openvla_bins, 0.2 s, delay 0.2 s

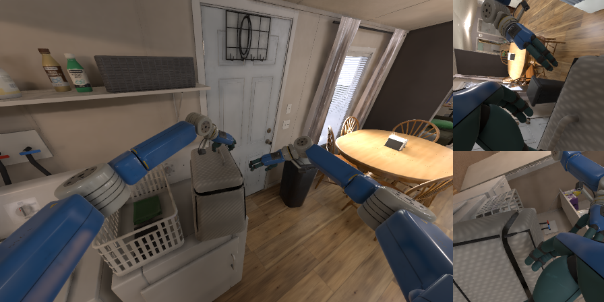R 162 87 737, -33 51 80, -94 -9 -33, 68, tips 15 5 124, 21 88 125, 4 88 125. L -19 -9 710, -14 43 89, -97 13 -22, 56, tips 15 -11 125, 21 -82 125, 4 -82 125. Camera 805, 0 -86 -50

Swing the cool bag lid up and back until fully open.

128 128 128 128 128 128 180 128 128 128 128 128 128 128 128 128 127 140 142 128 128 128 115 128 127 128 128 130 128 128 130 128
